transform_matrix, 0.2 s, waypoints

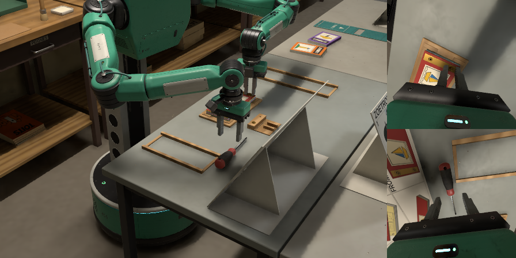R 690 -241 84, -1 2 -100, -98 -18 0, 54. L 519 91 47, 1 1 -100, 91 42 1, 17. Base. Camera 1470 -1241 897, -58 62 -53, 73 68 0
right matrix: 0.183 -0.983 -0.006 0.690 -0.983 -0.183 0.019 -0.241 -0.019 0.003 -1.000 0.084; gripper: 0.054
left matrix: -0.421 0.907 0.008 0.519 0.907 0.421 0.007 0.091 0.002 0.010 -1.000 0.047; gripper: 0.017
base: 0.000 0.000 0.000

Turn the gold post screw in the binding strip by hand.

right matrix: 0.183 -0.983 -0.007 0.690 -0.983 -0.183 0.018 -0.241 -0.019 0.003 -1.000 0.084
left matrix: -0.803 0.596 0.013 0.519 0.596 0.803 0.002 0.091 -0.009 0.010 -1.000 0.047
